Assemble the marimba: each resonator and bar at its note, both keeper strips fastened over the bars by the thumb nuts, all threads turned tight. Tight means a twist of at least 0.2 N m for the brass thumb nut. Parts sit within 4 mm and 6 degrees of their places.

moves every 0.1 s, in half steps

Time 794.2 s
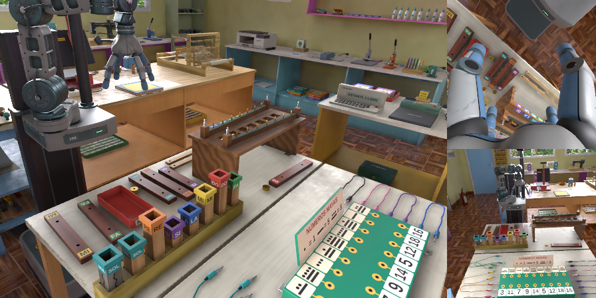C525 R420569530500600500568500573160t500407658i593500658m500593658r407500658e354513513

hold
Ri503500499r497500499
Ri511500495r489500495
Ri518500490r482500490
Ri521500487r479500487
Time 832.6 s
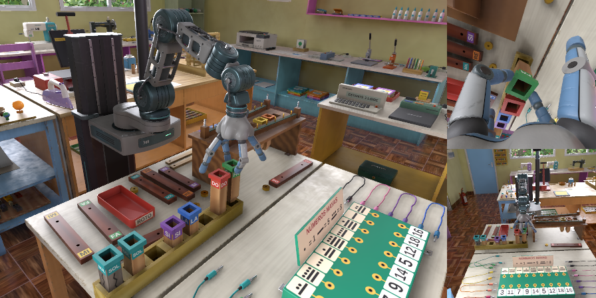C525 R515609460500600500542500409044t500468657i607500651m500532657r401500655e464519505

R505392522500498500500
R506394528i497500502
R509394531502498501500
R512400541
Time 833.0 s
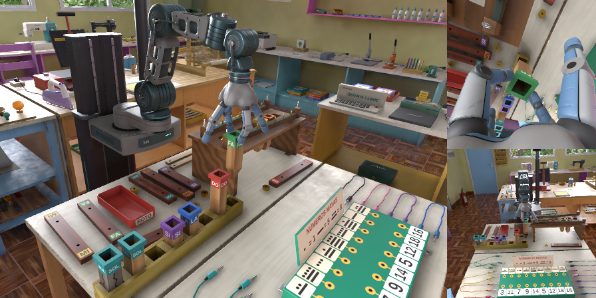C525 R516587466501600499543499410044t500468657i604500653m500532657r402500656e460516511

R517410556502498501500
R520422574500496500500i501500499
R523436588500496500500
R525452596502496501500
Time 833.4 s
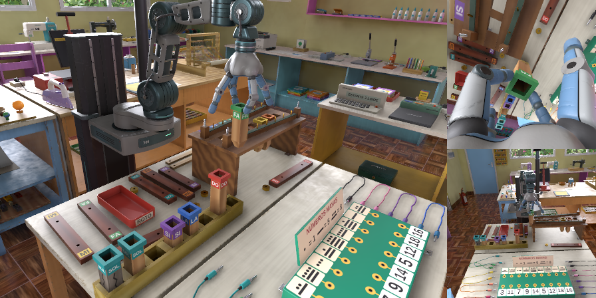C525 R520570480501600499545499411044t500468657i604500653m500532657r402500656e459515519

R527464600502496501500i498500501
R529474605502496501500
R529482608499496502500i497500502
R529490608500494500500
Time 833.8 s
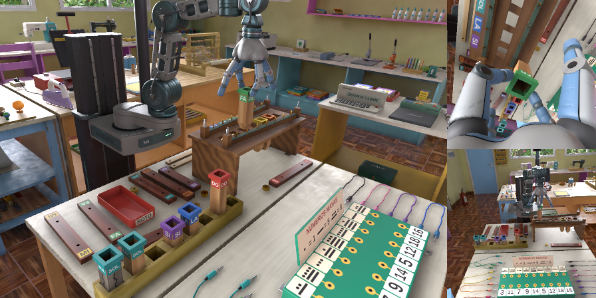C525 R525564502500600499547499412044t500468657i602500654m500532657r402500656e460514528

R528494607
R528502607502496501500i501500499
R528512607500496500500
R529526605500494500500
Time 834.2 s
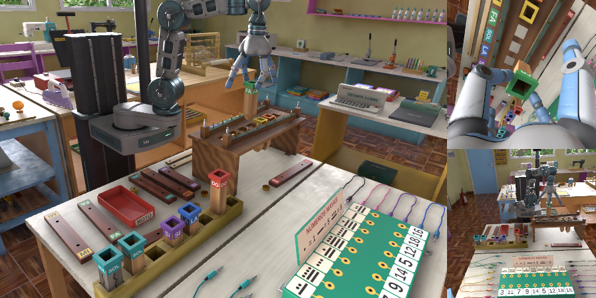C525 R531564525500600500550500413044t500468657i602500654m500532657r402500656e462514537

R526536601i498500501
R524542590502496501500
R520544574500496500500
R513532551
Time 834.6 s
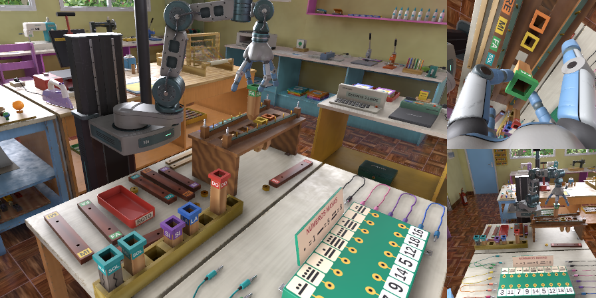C525 R536573544499600500553500415044t500468657i600500655m500532657r402500656e465514544

R505514522
hold
hold
hold
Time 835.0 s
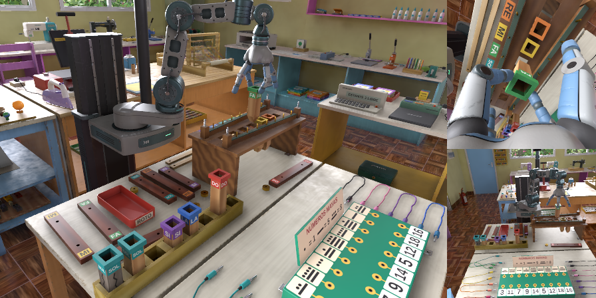C525 R537574546500600500553500415044t500468657i600500655m500532657r402500656e465514545

R500500500
hold
R500508500500498500500
R498520499500494500500
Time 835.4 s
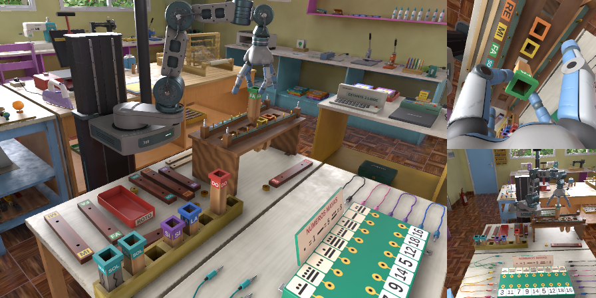C525 R537576547500600500554500416044t500468657i600500655m500532657r402500656e465514545

R499534497500492500500
R499540497
R498546499
R498548499501502498500
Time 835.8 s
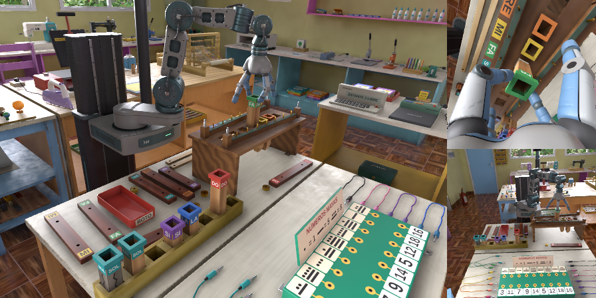C525 R537585546500600500556500417044t500468657i600500655m500532657r402500656e465514544

R498558499
R499572497501504498500
R500582500501506498500
R500582500502506497500
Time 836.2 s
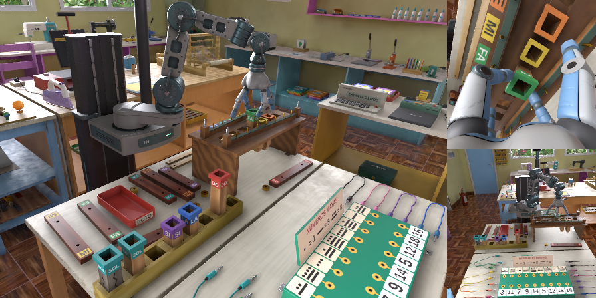C525 R537600546501600501554500416044t500468657i600500655m500532657r402500656e467514544

R500568500502504497500
R498548499
R500526500501502498500
R500510500
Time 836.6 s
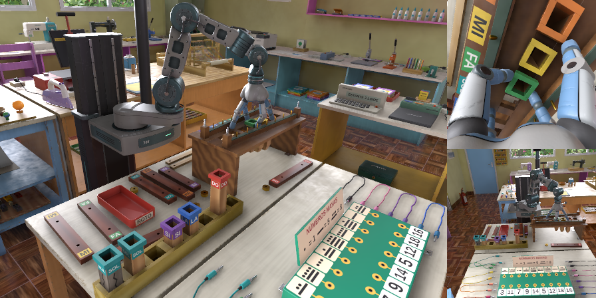C525 R537609546502600502552500415044t500468657i600500655m500532657r402500656e469515544

hold
hold
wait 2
R499500497
hold
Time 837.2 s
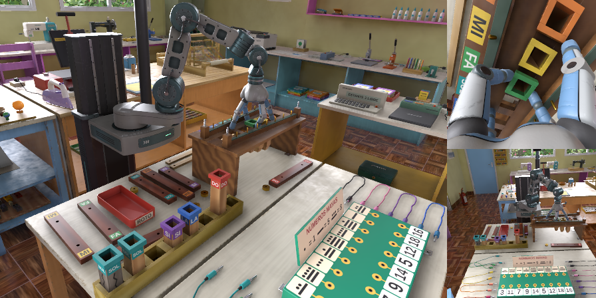C525 R537609546502600502552500415044t500468657i600500655m500531657r402500656e469515544

hold
hold
Rt500504499m500492498
Rt500501500m500501500
Rt500498500m500502500
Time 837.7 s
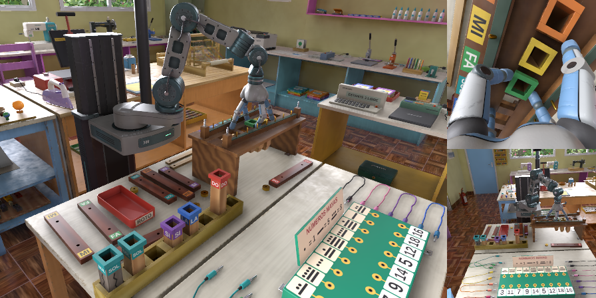C525 R537609546502600502552500415046t500467657i600500655m500533657r402500656e469515544

Rt500496500m500504500
hold
hold
Ri506500497m500502500r494500497
